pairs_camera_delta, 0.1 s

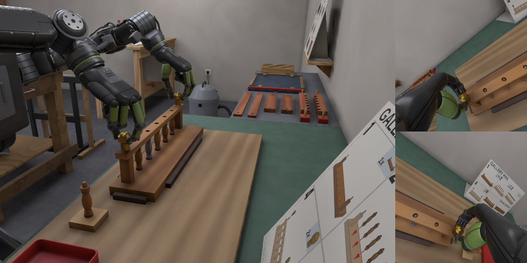R -147 7 650, -1 93 35, 92 15 -37, 20, tips 16 29 124, 24 64 125, 6 64 125, -10 41 58, -21 41 52. L -60 -108 958, 0 94 35, -98 -8 19, 19, tips 16 -31 124, 24 -65 125, 6 -64 125, -10 -41 57, -21 -41 52. Base. Camera 1243, 0 -93 -36

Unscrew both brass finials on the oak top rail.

R: position x=-1 y=+0 z=-1 rotation rx=+0.4 ry=-22.8 rz=-9.1 grip=-15 thumb thumb_x=-1 thumb_y=+17 thumb_z=-5 index index_x=-1 index_y=-8 index_z=-2 middle middle_x=+0 middle_y=-9 middle_z=-3 ring ring_x=+0 ring_y=+0 ring_z=-1 little little_x=+0 little_y=+1 little_z=-1 | L: position x=+1 y=+0 z=-1 rotation rx=+0.1 ry=-23.9 rz=-9.0 grip=-15 thumb thumb_x=+1 thumb_y=-16 thumb_z=-5 index index_x=-1 index_y=+8 index_z=-2 middle middle_x=+0 middle_y=+7 middle_z=-2 ring ring_x=+0 ring_y=+0 ring_z=-1 little little_x=+0 little_y=+0 little_z=+0 | base forward=+0 left=+0 turn_left=+0.0
